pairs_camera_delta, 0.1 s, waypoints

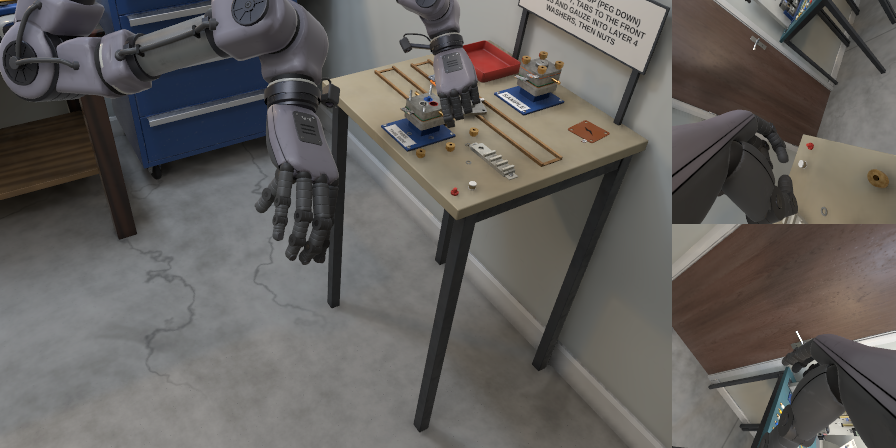R -58 4 757, -38 87 31, 56 48 -67, 96, tips 15 -12 123, 26 105 124, 5 106 125, -16 106 122, -40 102 103. L 240 -205 1281, 30 78 55, 7 -59 81, 6, tips 15 -32 108, 22 -61 110, 5 -43 74, -11 -40 66, -27 -38 59. Base. Camera 797, 3 -75 -66

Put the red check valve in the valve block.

R: position x=+0 y=-1 z=-1 rotation rx=+0.1 ry=+0.0 rz=+0.0 thumb thumb_x=+0 thumb_y=+0 thumb_z=+0 | L: position x=+1 y=+25 z=-16 rotation rx=-0.7 ry=+3.7 rz=+3.8 grip=+1 thumb thumb_x=+0 thumb_y=+0 thumb_z=+0 index index_x=+0 index_y=+0 index_z=+0 middle middle_x=+0 middle_y=+0 middle_z=+0 ring ring_x=+0 ring_y=+0 ring_z=+0 little little_x=+0 little_y=+0 little_z=+0 | base forward=+0 left=+0 turn_left=+0.0
